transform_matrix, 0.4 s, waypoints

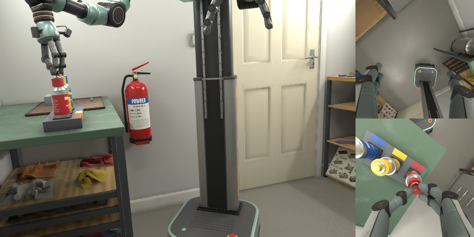R 593 -352 1054, 2 10 -99, 30 95 10, 11, tips 0 -13 146, 12 15 147, -12 15 147. L 596 233 1133, 0 0 -100, 0 -100 0, 126, tips 0 75 145, 12 -74 147, -12 -74 147. Base. Camera 1331 357 1058, -91 -36 -20, -36 93 -6
right matrix: -0.954 0.298 0.016 0.593 0.298 0.949 0.105 -0.352 0.016 0.105 -0.994 1.054; gripper: 0.011; thumb: 0.000 -0.013 0.146; index: 0.012 0.015 0.147; middle: -0.012 0.015 0.147
left matrix: 1.000 0.000 -0.002 0.596 0.000 -1.000 0.001 0.233 -0.002 -0.001 -1.000 1.133; gripper: 0.126; thumb: 0.000 0.075 0.145; index: 0.012 -0.074 0.147; middle: -0.012 -0.074 0.147
base: 0.000 0.000 0.000

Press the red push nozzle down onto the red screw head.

right matrix: -0.954 0.298 0.015 0.593 0.298 0.949 0.105 -0.352 0.017 0.105 -0.994 1.054; gripper: 0.032; thumb: 0.000 -0.029 0.146; index: 0.012 0.027 0.147; middle: -0.012 0.027 0.147
